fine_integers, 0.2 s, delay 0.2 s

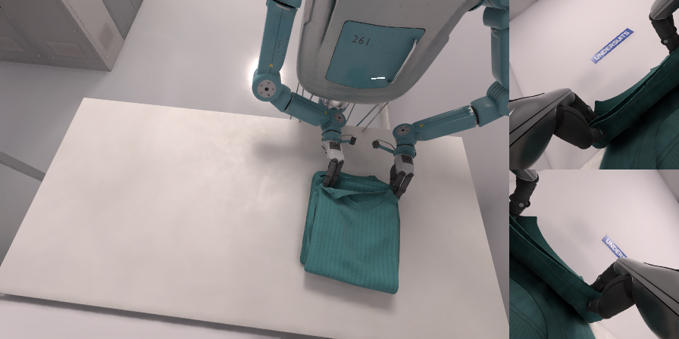R 408 -27 100, 82 -4 -57, 57 -3 82, 1, tips 8 34 124, 21 47 124, 1 53 128. L 421 177 102, 82 -11 -56, -56 7 -83, 0, tips 17 -34 124, 22 -48 125, 8 -50 126. Base. Camera 725 -241 860, -39 -5 -92, -15 99 1
40769,-2683,9969,16790,15881,8357,54,754,3441,12385,2106,4652,12432,51,5339,12844,42149,17680,10221,-15409,17542,-9286,20,1663,-3380,12424,2158,-4840,12506,830,-4961,12577,0,0,0

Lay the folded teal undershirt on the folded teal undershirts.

39532,-2638,9477,16468,15741,8621,11,1854,6597,11084,1808,2825,11461,557,3686,11900,40715,17671,9722,-15299,17217,-9526,0,1851,-6427,11098,1806,-2739,11403,523,-3873,11983,2,7,-2
